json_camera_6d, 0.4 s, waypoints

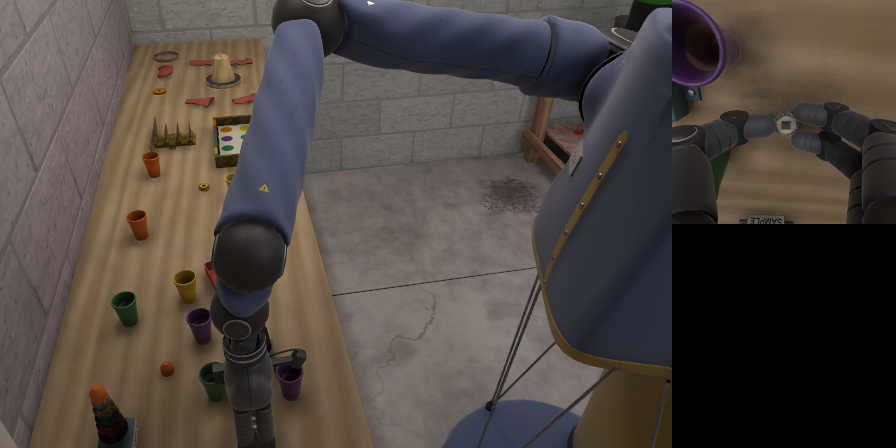R -129 320 877, -1 79 61, 19 60 -78, 15, tips 0 -20 158, 15 18 160, -15 18 160. Camera 1556, 1 -80 -60
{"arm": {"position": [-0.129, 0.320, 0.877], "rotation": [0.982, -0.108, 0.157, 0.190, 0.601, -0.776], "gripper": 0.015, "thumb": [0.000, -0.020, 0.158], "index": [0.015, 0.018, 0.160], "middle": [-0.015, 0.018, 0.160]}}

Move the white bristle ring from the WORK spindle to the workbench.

{"arm": {"position": [-0.128, 0.326, 0.881], "rotation": [0.982, -0.108, 0.157, 0.190, 0.599, -0.777], "gripper": 0.001, "thumb": [0.000, -0.017, 0.157], "index": [0.015, 0.014, 0.157], "middle": [-0.015, 0.014, 0.158]}}
